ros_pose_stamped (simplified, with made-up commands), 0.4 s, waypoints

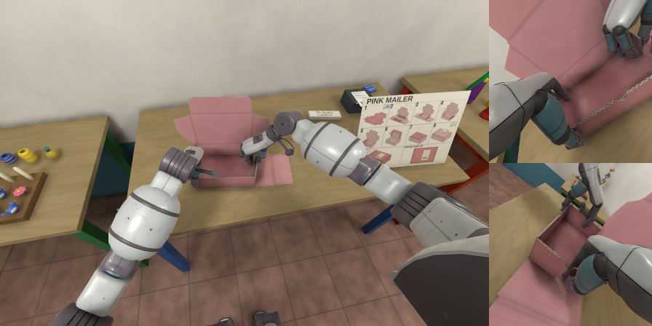R 627 -134 803, 8 0 -100, 17 99 1, 0, tips 20 46 153, 28 62 154, 7 64 153. L 595 100 832, 6 12 -99, -99 16 -4, 60, tips 21 -3 153, 21 -111 155, 9 -55 92. Base. Head -9 54. Camera 103 -13 1533, 58 -9 -81, -16 -99 0
right_pose: {position: {x: 0.6269, y: -0.1338, z: 0.8033}, orientation: {x: 0.084, y: 0.996, z: 0.001, w: 0.040}}
right_gripper: {position: 0.0000}
right_thumb: {thumb_x: 0.0201, thumb_y: 0.0461, thumb_z: 0.1527}
right_index: {index_x: 0.0278, index_y: 0.0625, index_z: 0.1540}
right_middle: {middle_x: 0.0068, middle_y: 0.0639, middle_z: 0.1527}
left_pose: {position: {x: 0.5947, y: 0.1002, z: 0.8323}, orientation: {x: -0.649, y: 0.758, z: 0.026, w: 0.060}}
left_gripper: {position: 0.0598}
left_thumb: {thumb_x: 0.0213, thumb_y: -0.0028, thumb_z: 0.1531}
left_index: {index_x: 0.0206, index_y: -0.1112, index_z: 0.1548}
left_middle: {middle_x: 0.0087, middle_y: -0.0548, middle_z: 0.0924}
base: {forward: 0.0000, left: 0.0000, turn_left: 0.000}
head: {pan: -0.163, tilt: 0.947}

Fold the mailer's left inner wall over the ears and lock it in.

right_pose: {position: {x: 0.6256, y: -0.1355, z: 0.7861}, orientation: {x: 0.083, y: 0.996, z: -0.005, w: 0.033}}
right_gripper: {position: 0.0003}
right_thumb: {thumb_x: 0.0255, thumb_y: 0.0787, thumb_z: 0.1385}
right_index: {index_x: 0.0289, index_y: 0.0416, index_z: 0.1440}
right_middle: {middle_x: 0.0069, middle_y: 0.0571, middle_z: 0.1492}
left_pose: {position: {x: 0.5879, y: 0.0938, z: 0.8410}, orientation: {x: -0.654, y: 0.754, z: 0.037, w: 0.044}}
left_gripper: {position: 0.0589}
left_thumb: {thumb_x: 0.0214, thumb_y: -0.0040, thumb_z: 0.1533}
left_index: {index_x: 0.0190, index_y: -0.1126, index_z: 0.1545}
left_middle: {middle_x: 0.0077, middle_y: -0.0538, middle_z: 0.0934}
base: {forward: -0.0002, left: 0.0004, turn_left: 0.000}
